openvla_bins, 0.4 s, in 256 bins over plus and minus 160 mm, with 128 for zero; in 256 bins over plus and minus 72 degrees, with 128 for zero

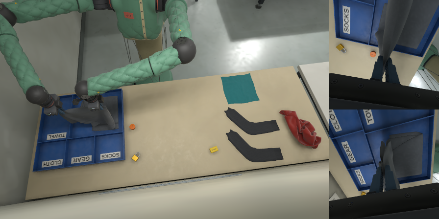R -599 13 1011, 2 39 92, -12 -91 39, 7. L -375 -14 1016, 3 39 92, -13 -91 39, 8. Base. Camera 1237, -2 -37 -93

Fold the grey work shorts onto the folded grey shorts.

127 130 161 123 129 128 9 128 130 160 123 129 128 14 128 128 128
